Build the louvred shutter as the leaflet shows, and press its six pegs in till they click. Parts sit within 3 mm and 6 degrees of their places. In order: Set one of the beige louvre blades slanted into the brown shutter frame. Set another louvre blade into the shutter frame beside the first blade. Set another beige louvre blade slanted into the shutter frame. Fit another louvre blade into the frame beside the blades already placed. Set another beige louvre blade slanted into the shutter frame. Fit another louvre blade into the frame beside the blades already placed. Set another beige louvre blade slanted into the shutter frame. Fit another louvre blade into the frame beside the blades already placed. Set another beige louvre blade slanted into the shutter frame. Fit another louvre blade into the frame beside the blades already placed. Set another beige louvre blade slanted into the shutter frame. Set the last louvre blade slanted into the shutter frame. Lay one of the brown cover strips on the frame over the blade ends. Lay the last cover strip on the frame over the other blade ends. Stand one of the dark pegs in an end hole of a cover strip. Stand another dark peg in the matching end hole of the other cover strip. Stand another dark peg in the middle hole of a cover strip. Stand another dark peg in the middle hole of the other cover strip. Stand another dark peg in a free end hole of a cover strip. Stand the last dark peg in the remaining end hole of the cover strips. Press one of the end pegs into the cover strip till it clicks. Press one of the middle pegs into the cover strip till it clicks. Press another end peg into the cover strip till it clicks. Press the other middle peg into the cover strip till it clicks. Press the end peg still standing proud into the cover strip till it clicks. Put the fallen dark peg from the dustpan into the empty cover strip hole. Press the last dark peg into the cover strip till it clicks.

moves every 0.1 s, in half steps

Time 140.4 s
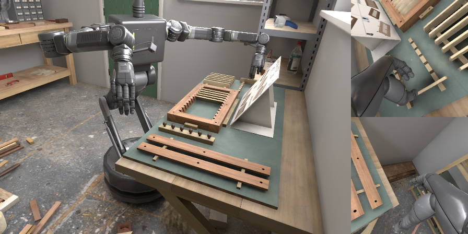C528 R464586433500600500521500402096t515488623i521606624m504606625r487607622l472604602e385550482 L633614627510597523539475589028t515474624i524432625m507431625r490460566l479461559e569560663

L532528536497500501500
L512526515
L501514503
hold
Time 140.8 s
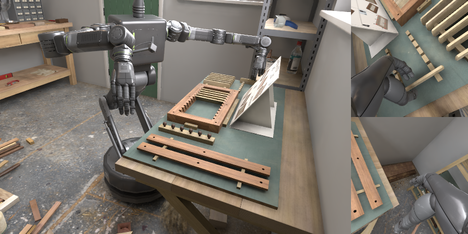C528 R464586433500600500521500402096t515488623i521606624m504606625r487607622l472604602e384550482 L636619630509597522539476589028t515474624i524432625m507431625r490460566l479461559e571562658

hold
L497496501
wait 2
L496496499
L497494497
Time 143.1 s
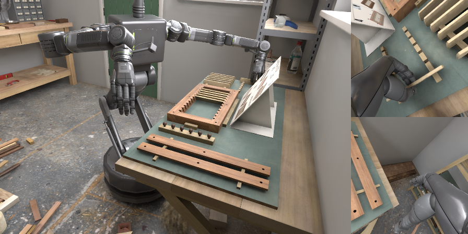C528 R464586433500600500520500402096t515488623i521606624m504606625r487607622l472604602e385550482 L635625630509597522538476589004t515465624i524446626m506446625r490460566l479461559e571564658

L497472501t506458476i495521489m498522487
L494446498501500498500i496521489m497522486r500500497
L479426488t505462478r500500497l501499498
L457426470503500497500m497523486l501499498
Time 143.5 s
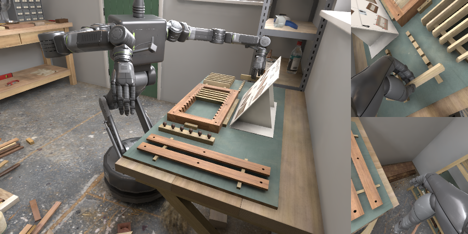C528 R465586433500600500521500402096t515488623i521606624m504606625r487607622l472604602e385550482 L634617629510597523538475589000t515461623i523446625m506446626r491460562l479460556e570561661

L435450450503500497500i496522489m498523485r500500497l500499498
L419478434503500497500
L409494428503500499500r500500497l500500498
L407496427504502499500
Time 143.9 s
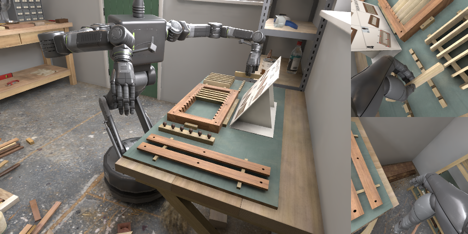C528 R464586433500600500520500402096t515488623i521606624m504606625r487607622l472604602e385550482 L619610617512596526538472588000t515461622i523445625m506446626r491460559l479459554e565553671

L409496428505502498500t505464479i496523488r499499498l500499498
L411496427503500497500
L412496425503500497500
L413498421503502497500t505464480r500499499l500499499
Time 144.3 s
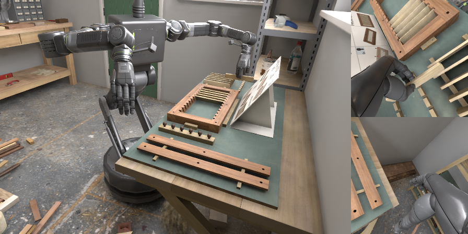C528 R464586433500600500521500402096t515488623i521606624m504606625r487607622l472604602e385550482 L600610602514595529538468587000t515461622i523445625m506446626r490459557l478458552e564552672

L418498419505502498500
L421496416505500498500
L425496411506500496500r500498499e530544436
L430498410506500496500
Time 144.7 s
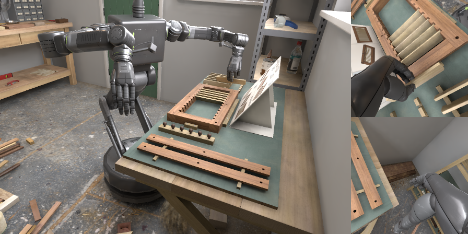C528 R464586433500600500520500402096t515488623i521606624m504606625r487607622l472604602e385550482 L586610587517593532537464585000t515461623i523445625m506446626r490458556l478458551e569560662

L431498406506502496500
L432500409506502496500
L432498409506502494500
L432498409508500494500
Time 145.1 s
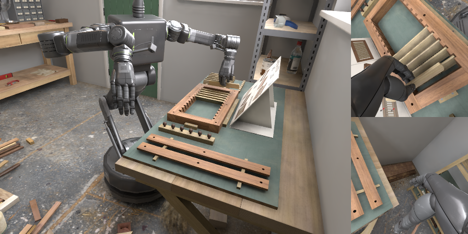C528 R464586432500600500521500402096t515488623i521606624m504606625r487607622l472604602e385550482 L570610565521591537537458583000t515461623i523445625m506446626r490457556l478458551e574570642

L432498409506500494500
L432498409506502494500
L432498409506502496500e489512378
L432500409506502496500t504465481m498524485e481504379
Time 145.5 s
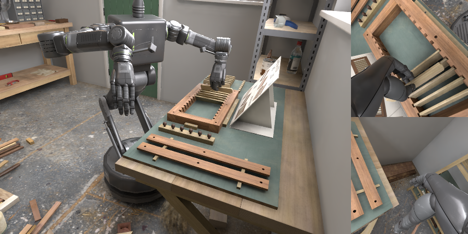C528 R464586432500600500520500402096t515488623i521606624m504606625r487607622l472604602e384550482 L557610546525588542536452580000t515461623i523445625m506446626r490457556l478458551e574575616

L434500409506502494500
L438502417506502494500
L457516447
L481526481503500499500
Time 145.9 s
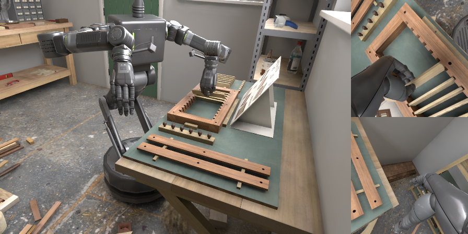C528 R464586432500600500521500402096t515488623i521606624m504606625r487607622l472604602e384550482 L545611529528584545535447577000t515461623i523446625m507446626r490457556l478458551e568576595

L497522501
hold
hold
hold
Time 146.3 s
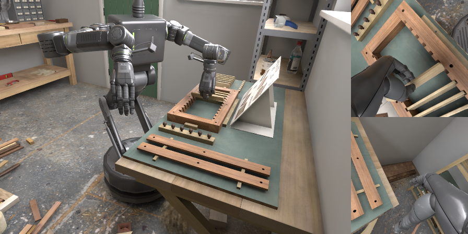C528 R464586432500600500521500402096t515488623i521606624m504606625r487607622l472604602e384550482 L544614529528584546535446577000t515461623i523446625m507446626r490457556l478458551e567577595

hold
hold
L501498503
L503500503
hold
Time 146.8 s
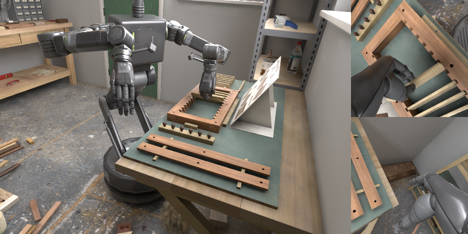C528 R464586432500600500520500402096t515488623i521606624m504606625r487607622l472604602e384550482 L545614529528584546535446577000t515461623i523446625m507446626r490457556l478458551e567577595

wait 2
L501498504
L500500506498502499500
L500500506497504501500
L501502504t503465481m497524484
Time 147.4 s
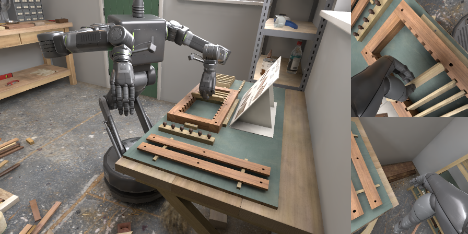C528 R464586432500600500521500402096t515488623i521606624m504606625r487607622l472604602e384550482 L545615530529585545536447577000t515461623i523446625m507446626r490457556l478458551e568578596

L504506508
L504512512
L504516514
L504516514
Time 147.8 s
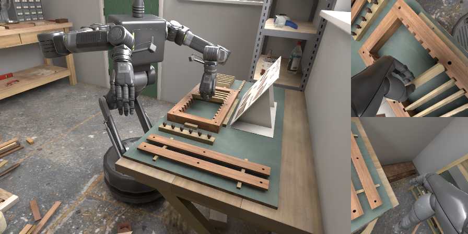C528 R464586432500600500521500402096t515488623i521606624m504606625r487607622l472604602e384550482 L545617531528585545536447577000t515461623i523446625m507446626r490457556l478458551e568579598

L502512511
L501508511501498503500
L501506509502496505500
L506508508504494508500
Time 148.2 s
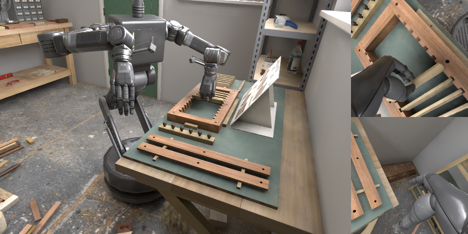C528 R464586432500600500521500402096t515488623i521606624m504606625r487607622l472604602e384550482 L546620533527585545536447577000t515461623i523446625m507446626r490457556l478458551e568580600

L507512511502494507500
L508516513502496505500
L507520515
L507522517
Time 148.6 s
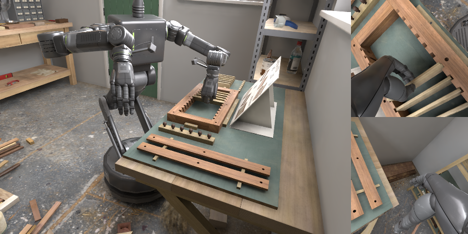C528 R464586432500600500521500402096t515488623i521606624m504606625r487607622l472604602e384550482 L547623535522585548536447577000t515461623i523446625m507446626r490457556l478458551e569582603

L504514512
Lt503466481m497524483
hold
hold
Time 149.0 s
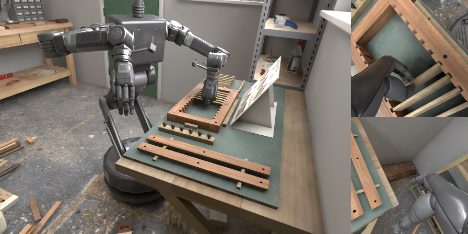C528 R464586432500600500520500402096t515488623i521606624m504606625r487607622l472604602e384550482 L548625537522585548536447577000t515461623i523446625m507446626r490457556l478458551e569582604

Lt501481493i498512495m499513493
Lt501500500i500500501m501500500
L499498502499500502500t500501500i500499500m500499500
Lt499501500i500499500m499499500
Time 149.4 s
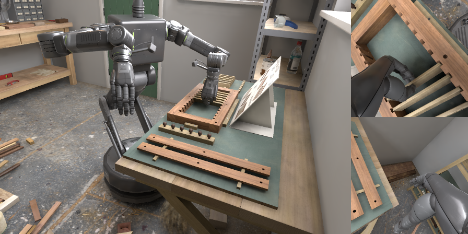C528 R464586432500600500521500402096t515488623i521606624m504606625r487607622l472604602e384550482 L548625537522585548536447577004t515464623i523444626m508445626r490457556l478458551e569582604

Lt499501499i500498499m499498499
Lt500502499i500497499m499498499
Lt500509500i500491499m499489499r500502504l501502502
Lt500511501i500489500m499488500l500501502
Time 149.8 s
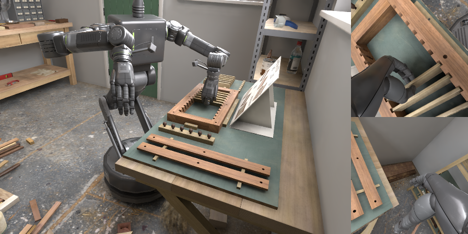C528 R464586432500600500521500402096t515488623i521606624m504606625r487607622l472604602e384550482 L548625537521585548536447577011t515467623i523440625m507441625r490458556l478458551e569583605

Lt500508502r500502507l500501504
Lt500503501l500501503
Ll501503504
Li501500500r500500502l501502503
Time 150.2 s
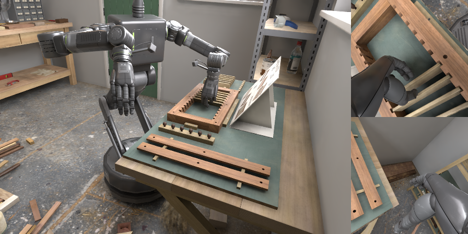C528 R464586432500600500521500402096t515488623i521606624m504606625r487607622l472604602e384550482 L548625537521585548536447577028t515474624i523432625m506431626r490460563l478460556e569583605

Lr500500502l500500504
Lr500500502l500500502
L497486497
L493464485r500500501l500500501
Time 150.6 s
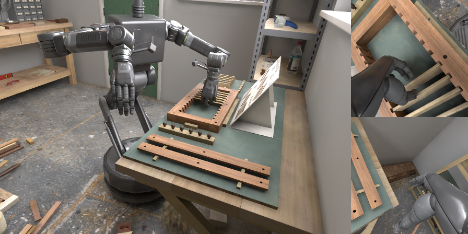C528 R464586432500600500521500402096t515488623i521606624m504606625r487607622l472604602e384550482 L547625536521585548536447577028t515474624i524432625m506431626r490460565l479461559e569582604

L497450501496500501500
L509450541489498502500
L522464584485498506500
L531480606482500509500
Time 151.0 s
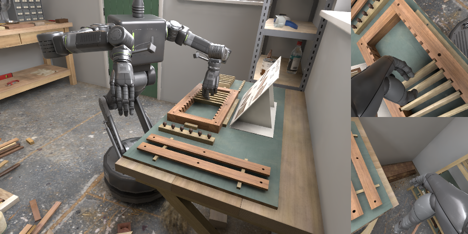C528 R464586432500600500521500402096t515488623i521606624m504606625r487607622l472604602e384550482 L548616540520588544536452580028t515474624i524432625m506431626r490460566l478461560e572579613

L535492614482500509500
L537496614484498509500
L533496611485498507500
L533494611485498507500
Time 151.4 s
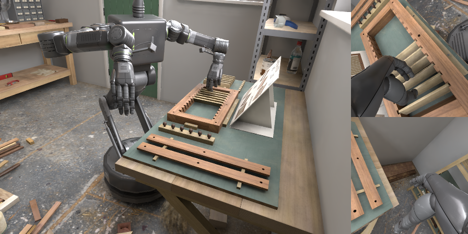C528 R464586432500600500520500402096t515488623i521606624m504606625r487607622l472604602e384550482 L556615565514594531538466586028t515474624i524432625m506431626r490460566l478461560e573573645

L533494613485500507500
L535494614484500509500
L535496612482498509500e430364616
L535494612483498507500e420374595
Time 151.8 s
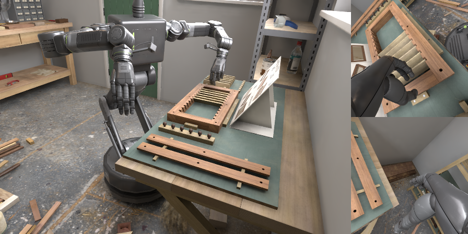C528 R464586433500600500520500402096t515488623i521606624m504606625r487607622l472604602e385550482 L563614588508598520540479589028t515474624i524432625m506431626r490460566l478461560e562549674

L535494612483498507500
L536496610483498507500
L528512590487498506500
L517528555492500504500
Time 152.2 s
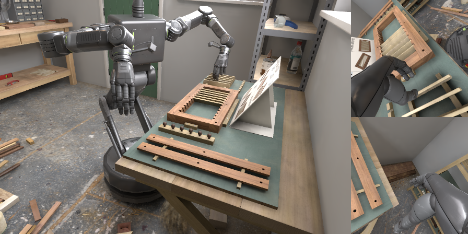C528 R464586433500600500520500402096t515488623i521606624m504606625r487607622l472604602e385550482 L569614608504600509539490592028t515474624i524432625m506431626r490460566l478461560e547532687

L507532523
hold
L498502499500500500500
L498498499
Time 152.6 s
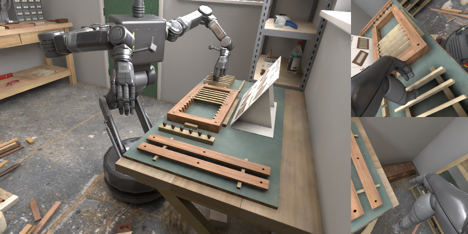C528 R464586433500600500521500402096t515488623i521606624m504606625r487607622l472604602e385550482 L571619612503600507539493592028t515474624i524432625m506431626r490460566l478461560e547533688

hold
hold
hold
L499498497
L497498497
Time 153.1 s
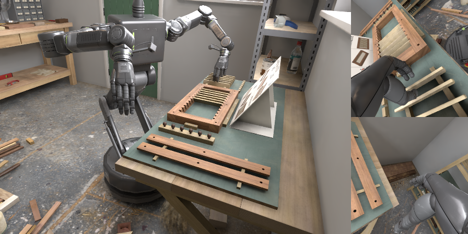C528 R464586433500600500521500402096t515488623i521606624m504606625r487607622l472604602e385550482 L571619612503600506539493592028t515474624i524432625m506431626r490460566l478461560e547533688

hold
hold
hold
L500510500t500496500i500504500m500506499
L500524500
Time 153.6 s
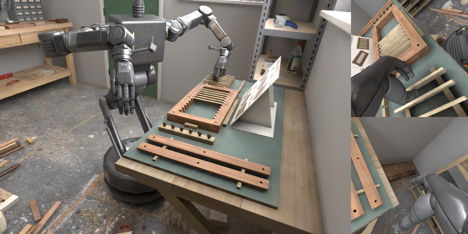C528 R464586433500600500521500402096t515488623i521606624m504606625r487607622l472604602e385550482 L570620612503600506539493592026t515474624i524433625m506432625r490460566l478461560e547533688

L500530500t500496500i500504500m500505500
L500526500t500496500i500505500m500504500
L498516499m500504500
Lt500496500i500505500m500505500
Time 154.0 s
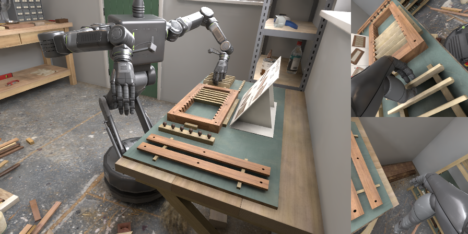C528 R464586433500600500521500402096t515488623i521606624m504606625r487607622l472604602e385550482 L570625612502600507539493592014t515469624i524439625m506439625r490460566l478461560e549535686

Lt500496500i500505500m500505500
Lt500496500i500505500m500505500
Lt500496500i500505500m500505500
Lt500496500i500505500m500505500
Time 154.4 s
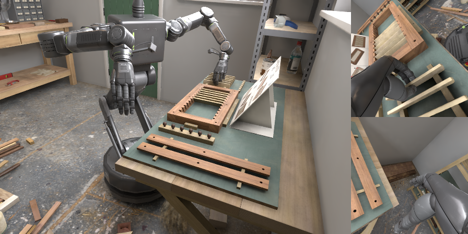C528 R464586433500600500521500402096t515488623i521606624m504606625r487607622l472604602e385550482 L570625612503600506539493592005t515465624i524444626m506444626r490460566l478461560e549535686

Lt500501500i499505500m501500500
Lt502484494i498508497m500507496r500500499l501500499
Lt504467484i496515492m499515491r500500497l501500497
L499494502t506457474i495520488m498520487
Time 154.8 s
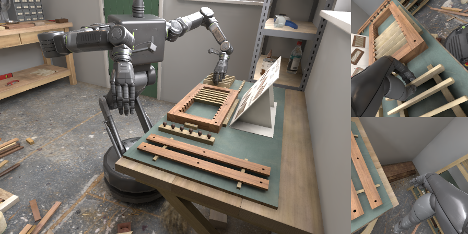C528 R464586433500600500520500402096t515488623i521606624m504606625r487607622l472604602e385550482 L570625612503600506539493592001t515463624i524446626m508446625r490460565l479461559e549535686

L500470500t506459476r500500497l501500497
L499444496t506459476i494521489m496521488r500500497l501500497
L490430473503500497500i496522489m498521487
L479432444508502494500r500500497l500500498
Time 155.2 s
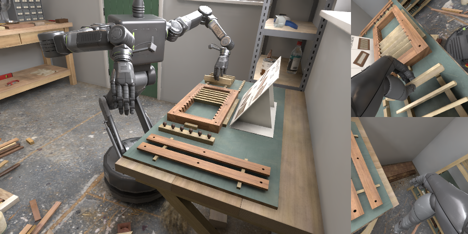C528 R464586433500600500521500402096t515488623i521606624m504606625r487607622l472604602e385550482 L570616610503600507539492592000t515461623i524446625m506446625r490460561l480461555e547533688

L471456414513502494500i495522489r500500497l500500498
L465482395513502492500
L460498384513502492500r500499498l500499498
L462500385513500492500
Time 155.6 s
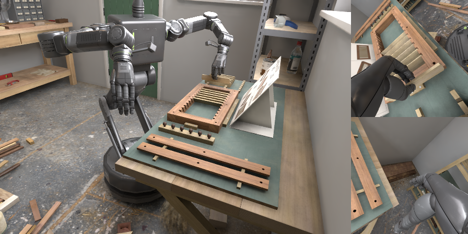C528 R464586433500600500520500402096t515488623i521606624m504606625r487607622l472604602e385550482 L564611593508598515540483590000t515461623i523446625m506446625r491460558l479461553e559544677

L462498385513500492500
L462496385514500490500r499499499l500499499
L461496387514500490500e542614335
L457496386514500490500e526578327
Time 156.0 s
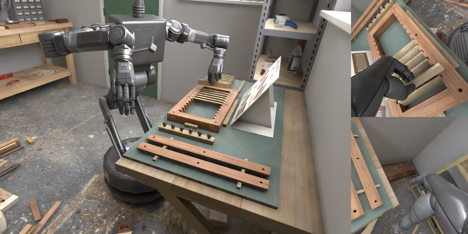C528 R464586433500600500521500402096t515488623i521606624m504606625r487607622l472604602e385550482 L556611567515595526539470587000t515461623i523446625m506446625r490458557l479459551e572572649

L458496384515502488500r500499499l500499499
L459496386514502490500
L456498388514502490500
L458498388514502490500
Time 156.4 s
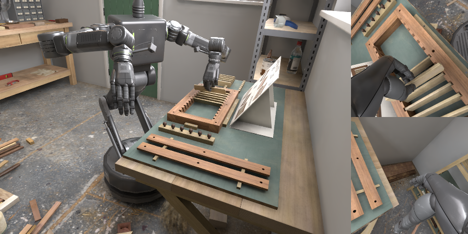C528 R464586432500600500521500402096t515488623i521606624m504606625r487607622l472604602e384550482 L548610543522591537537458583000t515461623i523446625m506446625r490458556l478458551e572580614

L460500391514502490500
L462504396513502492500
L476516430509502493500
L494526468506502496500
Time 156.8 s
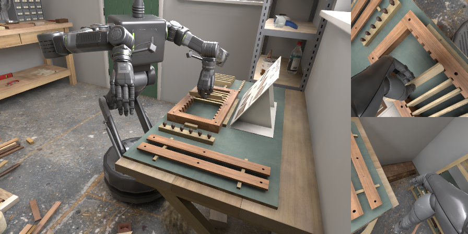C528 R464586432500600500520500402096t515488623i521606624m504606625r487607622l472604602e384550482 L541611524527585545535448578000t515461623i523446625m506446625r490458556l478458551e564579589

L504520495
L503508503
hold
hold
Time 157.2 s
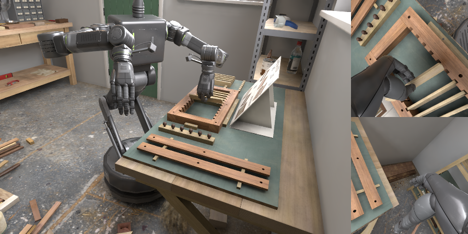C528 R464586432500600500521500402096t515488623i521606624m504606625r487607622l472604602e384550482 L541614522528584546535446577000t515461623i523446625m506446625r490458556l478458551e563580588

hold
hold
hold
L500498506
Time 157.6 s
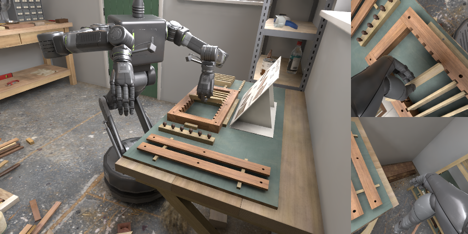C528 R464586432500600500520500402096t515488623i521606624m504606625r487607622l472604602e384550482 L541614522528584546535446577000t515461623i523446625m506446625r490458556l478458551e563580588

hold
L501498504
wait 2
L501500503
L502500505502500501500t506461477r500499500
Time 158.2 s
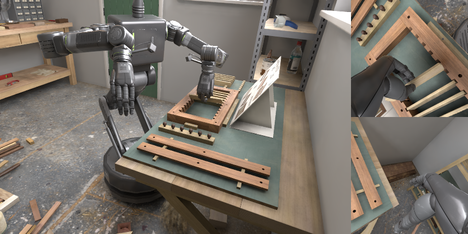C528 R464586432500600500521500402096t515488623i521606624m504606625r487607622l472604602e384550482 L541615522528584546535446577000t515461623i523446625m506446625r490458556l478458551e563580588

L502502505
L502502507502500501500
L503508510
L504512512
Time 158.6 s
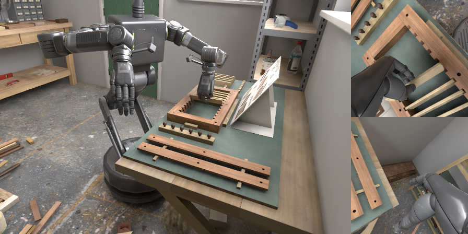C528 R464586432500600500521500402096t515488623i521606624m504606625r487607622l472604602e384550482 L542616524528584547535445576000t515461623i523446625m506446625r490457556l478458551e563580589

L506516515
L504514514
L502512511501500503500
L501508509501498503500
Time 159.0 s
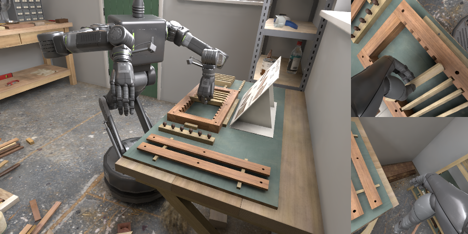C528 R464586432500600500521500402096t515488623i521606624m504606625r487607622l472604602e384550482 L543619526527584548536445576000t515461623i523446625m506446625r490457556l478458551e564582591

L504506508502496505500
L506508508502494507500
L507512511502494507500
L508518513502496505500
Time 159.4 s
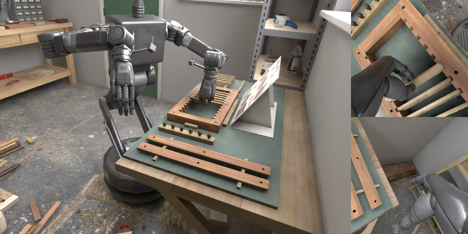C528 R464586432500600500521500402096t515488623i521606624m504606625r487607622l472604602e384550482 L543622527522584550535446576000t515461623i523446625m506446625r490457556l478458551e564583593

L507520515
L507520517
L504512512
hold
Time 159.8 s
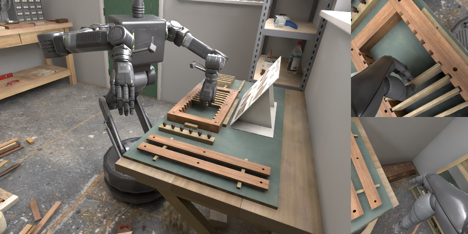C528 R464586432500600500521500402096t515488623i521606624m504606625r487607622l472604602e384550482 L545625530521584551535445576000t515461623i523446625m506446625r490457556l478458551e564585596

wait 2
Lt503479491i498512495m499512494
Lt500499500i500501500m500501500
Lt500501500i500499500m500499500
Lt500501500i499498500m500499500
Lt500501499i499498499m500498499
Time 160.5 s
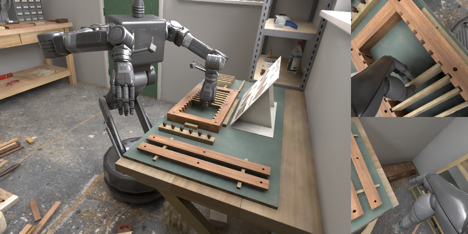C528 R464586432500600500521500402096t515488623i521606624m504606625r487607622l472604602e384550482 L545625530521584551535445576005t515464624i523444626m506444626r490457556l478458551e564585596

Lt500502499i500498499m500498499
Lt500508500i500492500m500491499r500502503l500501503
Lt500511501i500489500m500488500r500503504
Lt500508501i500491500m500491500r500502506l501502506
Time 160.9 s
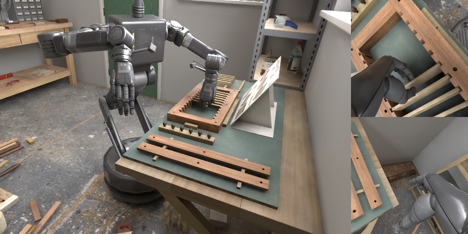C528 R464586432500600500521500402096t515488623i521606624m504606625r487607622l472604602e384550482 L545625530521584551535445576019t515471624i523436625m506436625r490459559l478459553e564585596

Ll500501503
hold
Lr500500502l500500502
Lr500500502
